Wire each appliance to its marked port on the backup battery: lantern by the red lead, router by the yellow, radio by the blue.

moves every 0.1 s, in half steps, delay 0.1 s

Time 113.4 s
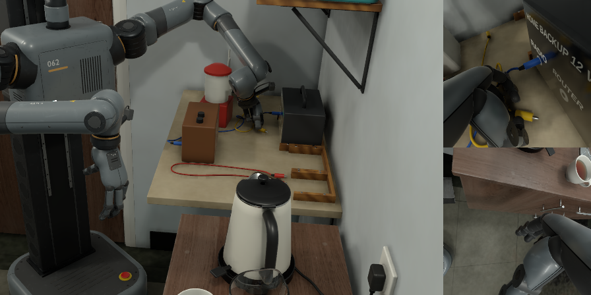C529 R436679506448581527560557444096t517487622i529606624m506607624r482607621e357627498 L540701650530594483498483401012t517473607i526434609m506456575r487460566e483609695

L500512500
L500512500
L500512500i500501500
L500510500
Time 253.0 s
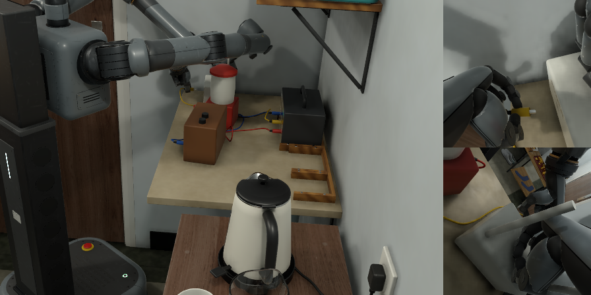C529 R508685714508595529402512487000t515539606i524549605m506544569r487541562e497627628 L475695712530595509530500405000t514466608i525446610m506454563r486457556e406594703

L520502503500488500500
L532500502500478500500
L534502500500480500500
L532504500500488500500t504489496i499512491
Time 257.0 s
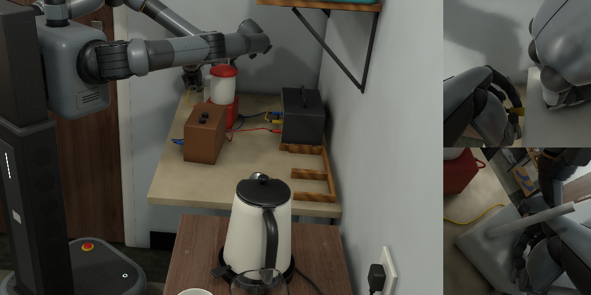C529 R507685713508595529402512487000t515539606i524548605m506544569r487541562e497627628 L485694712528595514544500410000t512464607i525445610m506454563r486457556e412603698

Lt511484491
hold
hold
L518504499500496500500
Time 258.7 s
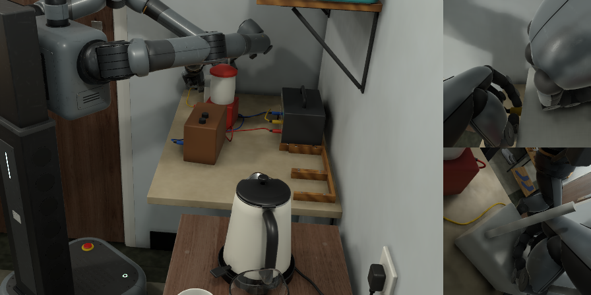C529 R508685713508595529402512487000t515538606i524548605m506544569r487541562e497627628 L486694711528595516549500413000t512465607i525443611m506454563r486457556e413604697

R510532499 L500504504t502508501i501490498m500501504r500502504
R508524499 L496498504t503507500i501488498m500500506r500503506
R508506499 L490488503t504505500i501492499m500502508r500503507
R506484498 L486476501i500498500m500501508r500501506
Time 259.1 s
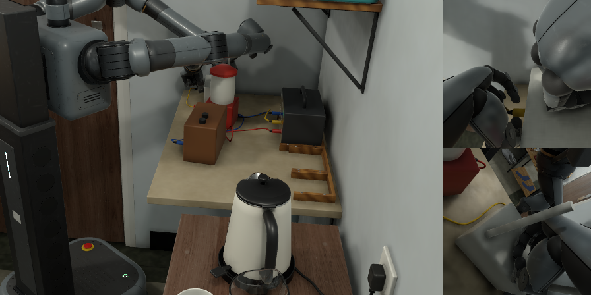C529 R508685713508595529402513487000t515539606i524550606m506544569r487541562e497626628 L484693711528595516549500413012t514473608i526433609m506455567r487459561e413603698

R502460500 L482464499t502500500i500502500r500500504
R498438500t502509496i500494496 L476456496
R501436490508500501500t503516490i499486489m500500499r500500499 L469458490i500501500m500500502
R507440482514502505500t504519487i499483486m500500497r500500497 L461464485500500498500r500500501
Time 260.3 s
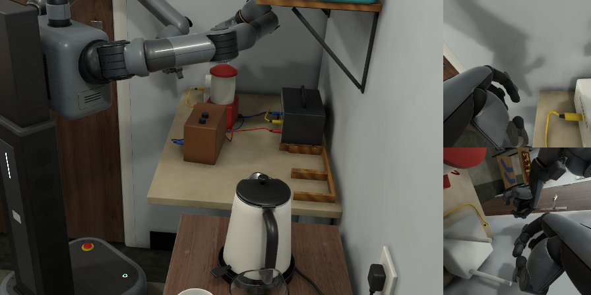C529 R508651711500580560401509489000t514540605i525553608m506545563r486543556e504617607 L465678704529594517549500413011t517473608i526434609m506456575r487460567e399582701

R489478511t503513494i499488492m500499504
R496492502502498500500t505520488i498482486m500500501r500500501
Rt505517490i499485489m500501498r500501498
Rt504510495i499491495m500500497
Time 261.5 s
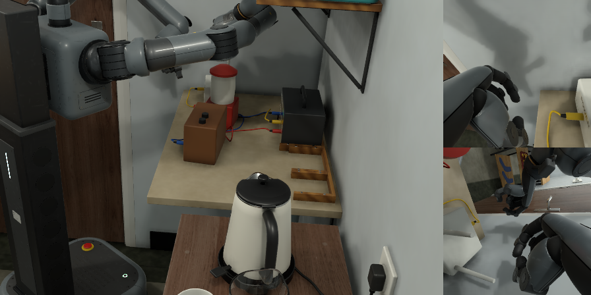C529 R506647713499578563401509487000t514542604i524551607m506544568r487541560e503616608 L464678704529594517549500413011t517473608i526434609m506456575r487460567e399582701

Rt504514492i499487491m500500497r500501497
Rt504509494i499491493m500500498r500500498
Rt502495501i500505501m500500502r500499502
Rt499481506i502519506m500499507r500499505
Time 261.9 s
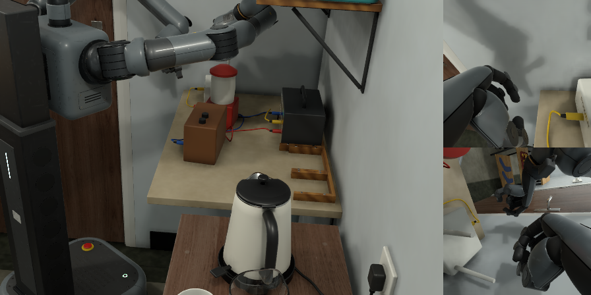C529 R506647713499578563401509487000t514550600i524544603m506544566r487542558e503616608 L465678704529594517549500413011t517473608i526434609m506456575r487460567e399582701

Rt500475506i502524506m500499508r500500507
Rt500477506i502522506m500500506r500500506
Rt502487502i501511502r500499504
Ri500503500
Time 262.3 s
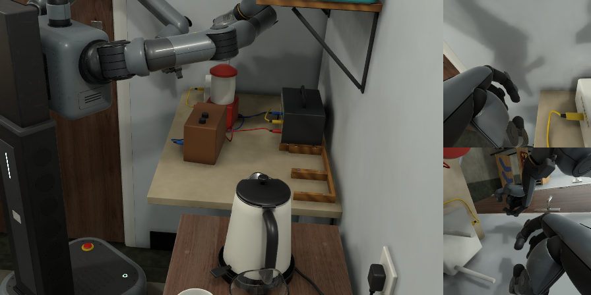C529 R506647713499578563401509487013t513526606i526568609m506543574r487541566e503616608 L465678704529594517549500413011t517473608i526434609m506456575r487460567e399582701

Rt502499501i500499500m500500501
Rt502501500
Ri500498500
Rt501501500
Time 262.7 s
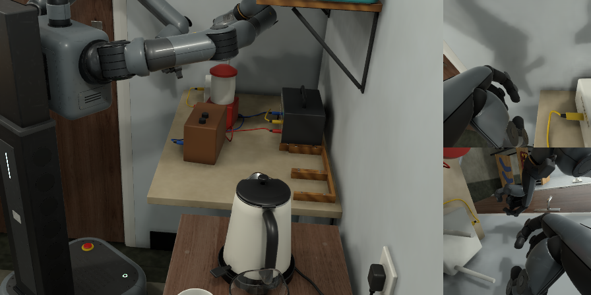C529 R506647713499578563401509487015t516524607i526568610m506544575r487540567e503616608 L464678704529594517549500413011t517473608i526434609m506456575r487460567e399582701

Rt501501500
Ri500499500
hold
Rt501501501i500499500
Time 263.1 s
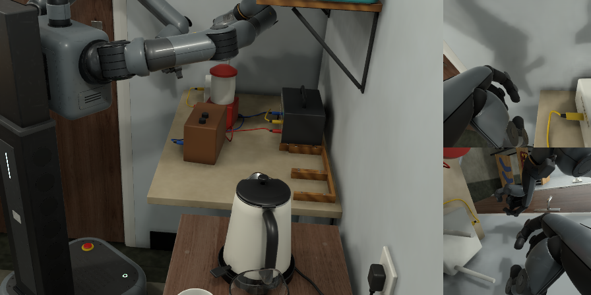C529 R506647713499578563401509487013t517526607i526567609m506544575r487540567e503616608 L464678704529594517549500413011t517473608i526434609m506456575r487460567e399582701

hold
hold
Rt500501500
hold
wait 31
done
